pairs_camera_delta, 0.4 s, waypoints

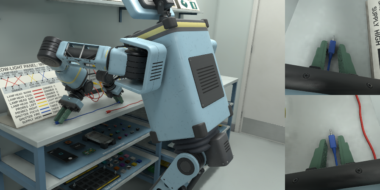R -135 33 1605, 33 64 69, 79 21 -57, 23. L -386 116 1268, -47 79 -41, -81 -19 55, 23. Base. Camera 1338, 5 -96 -27

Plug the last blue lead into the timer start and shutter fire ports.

R: position x=+0 y=+1 z=+0 rotation rx=-0.4 ry=-0.1 rz=+0.3 grip=-23 | L: position x=+0 y=+0 z=+0 rotation rx=+0.1 ry=+0.0 rz=+0.0 grip=-23 | base forward=+0 left=+0 turn_left=+0.0
